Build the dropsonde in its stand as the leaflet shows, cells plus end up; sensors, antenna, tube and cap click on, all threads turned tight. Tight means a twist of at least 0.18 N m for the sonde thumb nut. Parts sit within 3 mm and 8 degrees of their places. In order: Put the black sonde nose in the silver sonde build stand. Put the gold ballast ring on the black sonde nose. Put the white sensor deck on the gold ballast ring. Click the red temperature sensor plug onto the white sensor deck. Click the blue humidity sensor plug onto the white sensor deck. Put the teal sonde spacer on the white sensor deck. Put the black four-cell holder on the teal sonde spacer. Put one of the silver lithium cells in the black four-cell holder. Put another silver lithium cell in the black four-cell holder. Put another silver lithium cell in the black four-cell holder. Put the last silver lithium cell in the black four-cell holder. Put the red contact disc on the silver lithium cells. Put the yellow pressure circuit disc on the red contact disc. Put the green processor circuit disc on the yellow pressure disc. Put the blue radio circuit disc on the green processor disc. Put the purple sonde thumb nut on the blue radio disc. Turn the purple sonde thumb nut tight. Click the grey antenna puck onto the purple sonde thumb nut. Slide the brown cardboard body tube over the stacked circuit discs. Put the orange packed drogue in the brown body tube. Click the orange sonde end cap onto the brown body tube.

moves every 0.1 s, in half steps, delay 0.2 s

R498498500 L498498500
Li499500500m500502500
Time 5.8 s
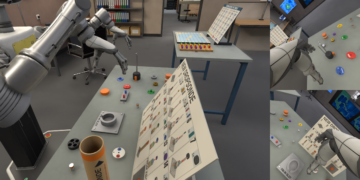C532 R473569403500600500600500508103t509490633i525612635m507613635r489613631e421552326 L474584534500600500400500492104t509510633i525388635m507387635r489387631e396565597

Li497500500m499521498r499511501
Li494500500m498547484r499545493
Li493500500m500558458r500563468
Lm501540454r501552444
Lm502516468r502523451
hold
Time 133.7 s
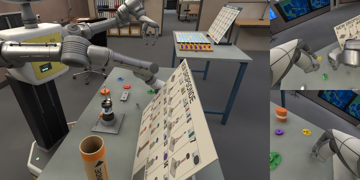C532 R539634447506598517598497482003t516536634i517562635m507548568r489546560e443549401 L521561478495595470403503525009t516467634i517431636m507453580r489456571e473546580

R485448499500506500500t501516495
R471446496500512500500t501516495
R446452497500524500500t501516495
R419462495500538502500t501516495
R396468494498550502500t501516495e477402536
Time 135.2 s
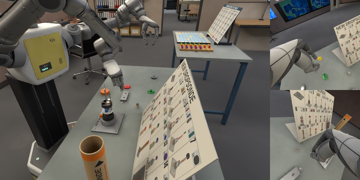C532 R478607434520598503528497404003t516536634i518562635m507549568r489547560e426497409 L521561478495595470403503525009t516467634i517431636m507453580r489456571e473546580

R412472435499554504500t501516495e473478459
R432478443501546504500t502517495e479486461
R461486453500536502500t502517495e488496466
R493498460498526502500t502517495
R527506465498514502500t502516495
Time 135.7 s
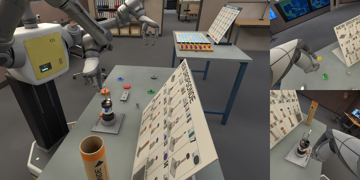C532 R455599417517598493478497403003t516536634i518562635m507549568r489547560e417488400 L521561478495595470403503525009t516467634i517431636m507453580r489456571e473546580

R543512472500506502500t502516494
R542514479t502517494
R530508487t502516494
R513502493t502516495
R500498498t502516495
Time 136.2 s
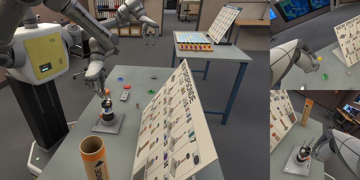C532 R461601408515599491465497406003t516536634i518562636m507549568r489547560e419493394 L521561478495595470403503525009t516467634i517431636m507453580r489456571e473546580

R496498499500500498500t502516495
Rt502517495
Rt502517495
hold
R498500500
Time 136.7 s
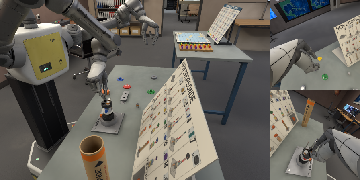C532 R463601407515598491465497406003t516536634i518562635m507549568r489547560e420494394 L521561478495595470403503525009t516467634i517431636m507453580r489456571e473546580

R500502500
R502506500
R500508500
R498506498
R498504498
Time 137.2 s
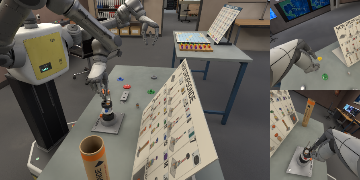C532 R464602407515598491465497406003t516536634i518562636m507549568r489547560e421495394 L521561478495595470403503525009t516467634i517431636m507453580r489456571e473546580

R498504498
R498504500
R498504500
R498506498
R498508498
